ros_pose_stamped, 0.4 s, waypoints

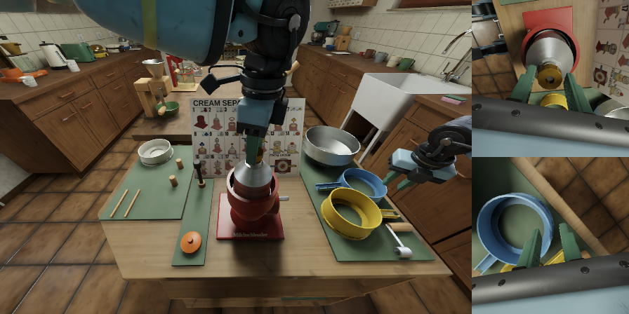R 522 -503 891, 15 -10 -98, -50 -86 1, 28. L 466 -40 1073, 0 1 -100, 94 -33 0, 44. Base. Head 0 42. Camera 208 0 1287, 74 0 -67, 0 -100 0
right_pose: {position: {x: 0.5224, y: -0.5028, z: 0.8909}, orientation: {x: 0.961, y: -0.260, z: 0.087, w: 0.027}}
right_gripper: {position: 0.0283}
left_pose: {position: {x: 0.4663, y: -0.0404, z: 1.0732}, orientation: {x: -0.815, y: -0.580, z: -0.003, w: 0.004}}
left_gripper: {position: 0.0438}
base: {forward: 0.0000, left: 0.0000, turn_left: 0.000}
head: {pan: -0.001, tilt: 0.731}

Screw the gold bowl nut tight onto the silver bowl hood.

right_pose: {position: {x: 0.5225, y: -0.5027, z: 0.8906}, orientation: {x: 0.961, y: -0.260, z: 0.086, w: 0.027}}
left_pose: {position: {x: 0.4664, y: -0.0404, z: 1.0729}, orientation: {x: -0.814, y: -0.580, z: 0.000, w: 0.006}}
left_gripper: {position: 0.0000}
